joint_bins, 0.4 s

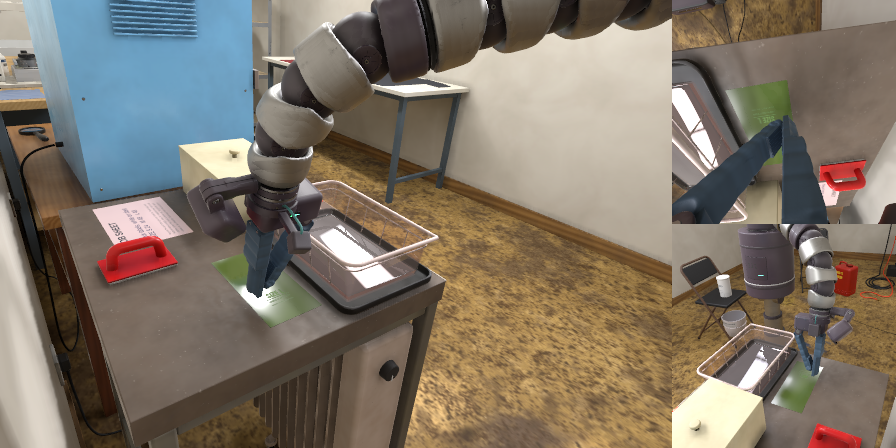R joints -26 33 -13 3 -17 20 57, 608 474 35, 25 0 -97, -1 100 0, 0. Torso joints 369. Camera 117 747 439, 67 -59 -46, -63 -78 8

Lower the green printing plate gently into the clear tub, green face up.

121 128 131 128 113 128 139 0 128
